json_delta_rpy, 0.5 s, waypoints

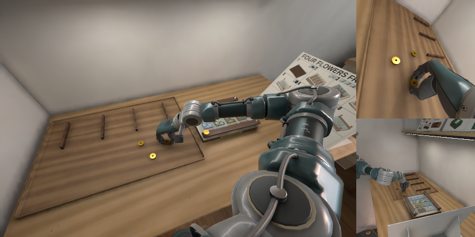R 438 -238 21, -1 1 -100, 83 56 0, 18, tips 15 29 124, 23 62 125, 6 62 125, -10 40 61, -21 40 55. Base. Head -38 46. Camera 115 -54 559, 55 -42 -72, -61 -79 0

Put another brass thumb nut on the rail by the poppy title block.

{"arm": {"position": {"x": -10.3, "y": -23.5, "z": 60.6}, "rotation": {"roll": 0.1, "pitch": -0.1, "yaw": 4.3}, "grip": 0.04, "thumb": {"thumb_x": 0.0, "thumb_y": 11.9, "thumb_z": -3.0}, "index": {"index_x": -0.8, "index_y": -5.6, "index_z": -1.8}, "middle": {"middle_x": 0.3, "middle_y": -5.3, "middle_z": -2.0}, "ring": {"ring_x": 0.0, "ring_y": 1.0, "ring_z": -3.0}, "little": {"little_x": -0.2, "little_y": 1.3, "little_z": -3.1}}, "base": {"forward": -0.1, "left": -0.1, "turn_left": 0.0}}
